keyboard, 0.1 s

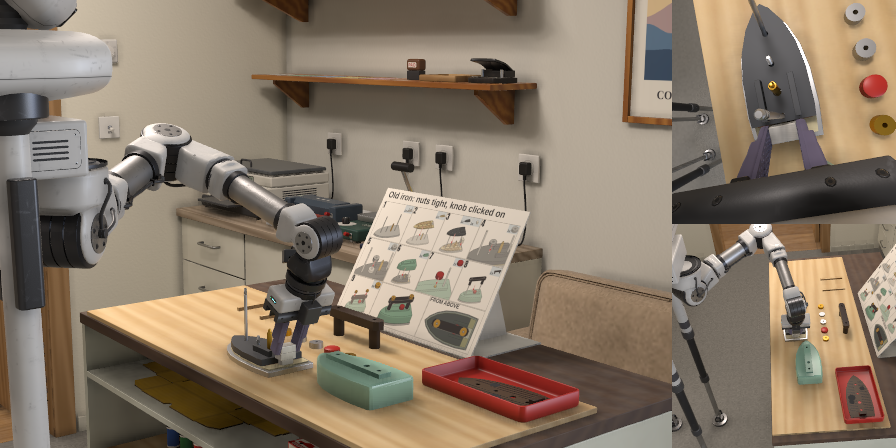R -88 522 1764, -26 91 32, 80 2 59, 30. Base. Camera 580, 0 17 99, 100 0 0

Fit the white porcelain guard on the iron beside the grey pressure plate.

> d1 f2 x8
